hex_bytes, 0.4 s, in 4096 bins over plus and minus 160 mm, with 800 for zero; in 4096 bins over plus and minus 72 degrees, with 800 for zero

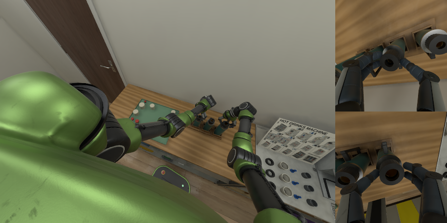R 465 812 393, 16 98 -8, 87 -18 -46, 51, tips 0 -34 145, 12 34 147, -12 35 146. L 275 846 475, 15 97 -20, -60 25 76, 39, tips 0 28 144, 12 -27 146, -12 -29 146. Base. Head 31 58. Camera 1020, 0 85 53, 100 0 0

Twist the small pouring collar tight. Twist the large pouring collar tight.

7EC80B8067F68F12A895D8008008008008008008008008008147F68067FD6B32DEB19800800800800800800800800800800800800800800
